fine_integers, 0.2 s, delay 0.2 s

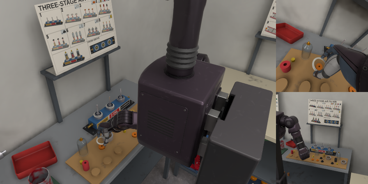R 393 -83 108, 13 28 -95, 92 -39 1, 30, tips 13 9 105, 13 67 106, 5 36 58, -8 34 52, -18 34 47. Base. Camera -91 410 852, 42 -70 -58, -85 -53 2
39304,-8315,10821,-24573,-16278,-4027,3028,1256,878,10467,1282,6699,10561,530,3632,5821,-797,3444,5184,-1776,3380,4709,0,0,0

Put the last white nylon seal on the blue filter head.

43110,-17414,13413,-24471,-16440,-3992,1545,1259,1266,10461,1303,6340,10546,528,3630,5887,-803,3407,5221,-1756,3384,4717,12,2,-1
